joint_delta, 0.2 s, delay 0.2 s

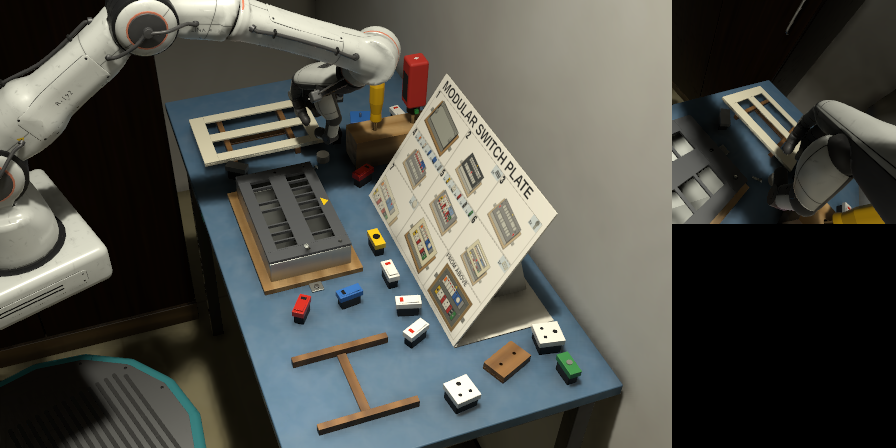R joints 19 46 70 10 99 -150, 672 -55 106, -2 10 -99, 2 99 10, 13, tips 24 41 155, 25 89 157, 9 61 105, -14 57 94, -30 55 84. Torso joints 496. Base. Camera -160 -1231 1155, 45 59 -67, 79 -61 -1

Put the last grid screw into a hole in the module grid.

R495514492496493494496t500504500i501498500m500500500r500500500l500500500
